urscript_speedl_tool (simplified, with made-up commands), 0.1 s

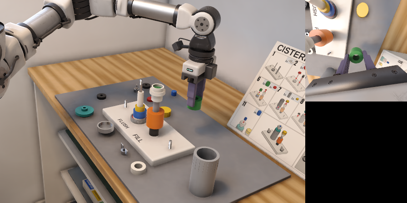R 151 465 904, 0 100 0, 55 0 84, 39. Base. Camera 595, 3 47 88, 100 -7 0

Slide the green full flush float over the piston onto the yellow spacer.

speedl(in_tool([0.164, -0.068, -0.146, 0.00, 0.00, 0.00]), a=5)
rq_move(178)
set_base([0.000, 0.000, 0.00])
